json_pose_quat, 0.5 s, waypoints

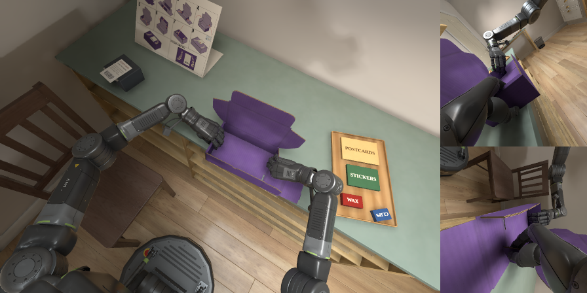R 681 -137 830, 54 28 -80, -50 87 -3, 0, tips 14 42 124, 18 54 125, 5 54 125, -13 53 121, -28 51 110. L 620 119 820, 4 -32 -95, -5 94 -33, 6, tips 13 -39 123, 21 -60 124, 4 -60 123, -12 -60 121, -28 -66 109. Base. Camera 319 -62 1602, 37 18 -91, 54 -84 5
{"right": {"position": [0.681, -0.137, 0.830], "rotation": [0.311, -0.250, 0.914, 0.068], "gripper": 0.000, "thumb": [0.014, 0.042, 0.124], "index": [0.018, 0.054, 0.125], "middle": [0.005, 0.054, 0.125], "ring": [-0.013, 0.053, 0.121], "little": [-0.028, 0.051, 0.110]}, "left": {"position": [0.620, 0.119, 0.820], "rotation": [0.015, -0.028, 0.986, -0.165], "gripper": 0.006, "thumb": [0.013, -0.039, 0.123], "index": [0.021, -0.060, 0.124], "middle": [0.004, -0.060, 0.123], "ring": [-0.012, -0.060, 0.121], "little": [-0.028, -0.066, 0.109]}, "base": [0.000, 0.000, 0.000]}

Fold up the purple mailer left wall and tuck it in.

{"right": {"position": [0.681, -0.137, 0.823], "rotation": [0.304, -0.248, 0.917, 0.067], "thumb": [0.018, 0.069, 0.111], "index": [0.020, 0.036, 0.117], "middle": [0.005, 0.047, 0.121], "ring": [-0.012, 0.051, 0.120], "little": [-0.028, 0.050, 0.109]}, "left": {"position": [0.622, 0.122, 0.809], "rotation": [0.003, -0.040, 0.994, -0.103], "gripper": 0.000, "thumb": [0.017, -0.058, 0.116], "index": [0.020, -0.054, 0.122], "middle": [0.004, -0.057, 0.122], "ring": [-0.012, -0.057, 0.121], "little": [-0.027, -0.065, 0.109]}, "base": [0.000, 0.000, 0.001]}
